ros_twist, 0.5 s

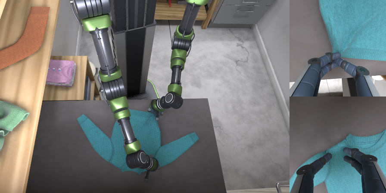R 624 -150 40, 0 0 -100, -47 -88 0, 28, tips 0 -23 145, 12 22 147, -12 22 147. L 346 -2 49, 0 0 -100, -47 -88 0, 0, tips 0 -1 140, 12 -1 143, -12 -2 143. Base. Camera 688 -274 1186, -37 20 -91, 33 94 7

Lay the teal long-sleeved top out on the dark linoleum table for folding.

right_twist: {linear: {x: -0.004, y: 0.002, z: -0.011}, angular: {x: 0.00, y: 0.00, z: 0.00}}
right_gripper: {position: 0.045}
right_thumb: {thumb_x: 0.000, thumb_y: -0.014, thumb_z: 0.000}
right_index: {index_x: 0.000, index_y: 0.014, index_z: 0.000}
right_middle: {middle_x: 0.000, middle_y: 0.013, middle_z: 0.000}
left_twist: {linear: {x: 0.000, y: 0.000, z: 0.000}, angular: {x: 0.00, y: 0.00, z: 0.00}}
left_gripper: {position: 0.000}
left_thumb: {thumb_x: 0.000, thumb_y: 0.000, thumb_z: 0.000}
left_index: {index_x: 0.000, index_y: 0.000, index_z: 0.000}
left_middle: {middle_x: 0.000, middle_y: 0.000, middle_z: 0.000}
cmd_vel: {linear: {x: 0.000, y: 0.000}, angular: {z: 0.000}}
